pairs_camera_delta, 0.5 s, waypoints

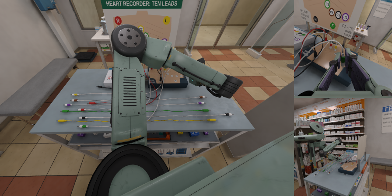R 209 -160 556, -32 -48 82, 89 -45 8, 11. Base. Camera 1344, 0 -64 -76

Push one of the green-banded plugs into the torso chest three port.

position x=-56 y=-40 z=+68 rotation rx=+11.6 ry=-9.1 rz=+15.2 grip=-11 | base forward=+0 left=+0 turn_left=+0.0
